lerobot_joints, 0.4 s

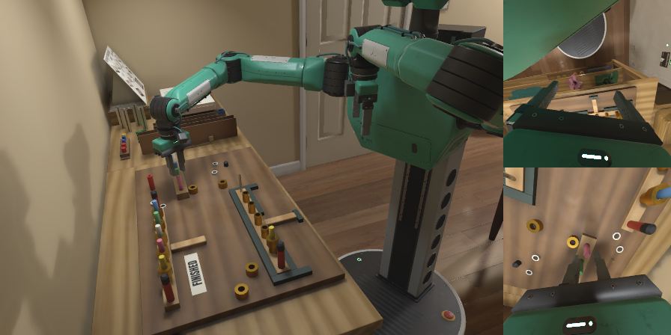R joints 98 64 -102 89 -87 85 -73, 613 -463 125, 1 0 -100, 99 14 1, 28. L joints 113 8 -76 129 119 -88 82, 247 -37 294, -1 0 -100, 67 74 -1, 110. Torso joints 623. Base. Camera 1006 484 678, -51 -70 -50, -78 62 -8
{"right_j1.pos": 97.6, "right_j2.pos": 63.6, "right_j3.pos": -101.5, "right_j4.pos": 89.1, "right_j5.pos": -86.9, "right_j6.pos": 84.7, "right_j7.pos": -73.1, "right_grip.pos": 25, "left_j1.pos": 113.1, "left_j2.pos": 7.5, "left_j3.pos": -75.8, "left_j4.pos": 128.7, "left_j5.pos": 118.6, "left_j6.pos": -88.0, "left_j7.pos": 81.7, "left_grip.pos": 100, "t1.pos": 622.7, "forward.pos": 0.0, "left.pos": 0.0, "turn_left.pos": 0.0}

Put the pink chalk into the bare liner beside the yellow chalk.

{"right_j1.pos": 95.4, "right_j2.pos": 63.4, "right_j3.pos": -101.8, "right_j4.pos": 88.8, "right_j5.pos": -87.6, "right_j6.pos": 82.3, "right_j7.pos": -75.7, "right_grip.pos": 25, "left_j1.pos": 113.1, "left_j2.pos": 7.5, "left_j3.pos": -75.8, "left_j4.pos": 128.7, "left_j5.pos": 118.6, "left_j6.pos": -88.0, "left_j7.pos": 81.7, "left_grip.pos": 100, "t1.pos": 622.7, "forward.pos": 0.0, "left.pos": -0.1, "turn_left.pos": 0.0}
